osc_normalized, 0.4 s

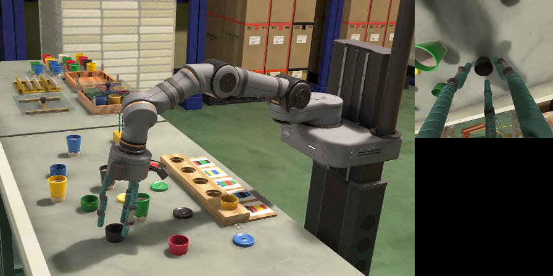R 760 128 44, 17 -4 -98, -26 96 -9, 63. Base. Camera 1114 1258 706, -44 -83 -34, -89 45 6

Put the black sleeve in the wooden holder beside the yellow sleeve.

[0.018, -0.003, -0.090, 0.000, 0.000, 0.000, 0.02, 0.000, 0.000, 0.000]
